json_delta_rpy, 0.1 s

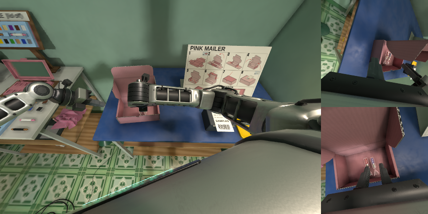R 431 -55 890, 47 -12 -88, -24 -97 0, 27. L 498 148 890, 15 -61 -78, -20 -79 58, 0. Base. Head -19 55. Camera 108 -23 1312, 54 -19 -82, -33 -94 0

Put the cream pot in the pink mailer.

{"right": {"position": {"x": -12.3, "y": -24.9, "z": 4.4}, "rotation": {"roll": -0.2, "pitch": 0.0, "yaw": -0.4}, "grip": 0.53}}
